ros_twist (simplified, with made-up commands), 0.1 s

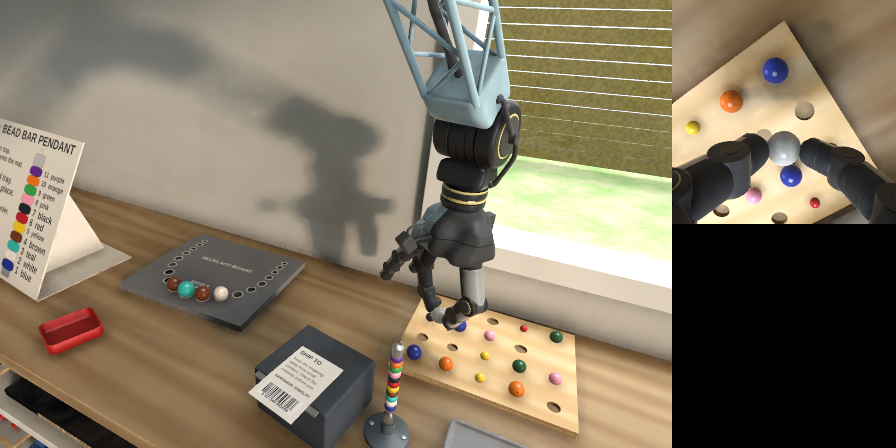R 812 -198 86, 0 1 -100, 57 82 1, 21, tips 0 -23 176, 30 111 167, 0 21 178, -30 111 168. Camera 277 -290 480, 79 42 -44, 48 -88 3

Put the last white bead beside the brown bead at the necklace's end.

twist: {linear: {x: -0.051, y: 0.204, z: 0.017}, angular: {x: -0.03, y: 0.01, z: -0.37}}
gripper: {position: 0.006}
thumb: {thumb_x: 0.000, thumb_y: 0.000, thumb_z: 0.000}
index: {index_x: 0.000, index_y: 0.000, index_z: 0.000}
middle: {middle_x: 0.000, middle_y: 0.000, middle_z: 0.000}
ring: {ring_x: 0.000, ring_y: 0.000, ring_z: 0.000}
